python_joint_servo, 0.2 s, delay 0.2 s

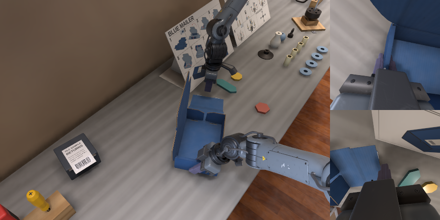R joints 38 38 -99 71 -33 -23 112, 335 -265 828, 4 4 -100, 2 -100 -4, 0. L joints -1 20 -63 69 26 -35 48, 329 139 813, 53 2 -85, 2 -100 -1, 13. Torso joints 718. Base. Camera 321 584 1625, 16 -64 -75, -97 -24 -1
right.servo_j([0.657, 0.659, -1.720, 1.238, -0.570, -0.399, 1.955])
right.gripper.move(0.000)
left.servo_j([-0.024, 0.343, -1.093, 1.202, 0.458, -0.603, 0.837])
left.gripper.move(0.013)
torso.move(0.718)
base.move(0.000, 0.000, 0.000)

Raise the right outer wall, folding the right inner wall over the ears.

right.servo_j([0.646, 0.616, -1.720, 1.145, -0.589, -0.347, 1.939])
left.servo_j([-0.025, 0.325, -1.110, 1.154, 0.489, -0.564, 0.838])
left.gripper.move(0.009)
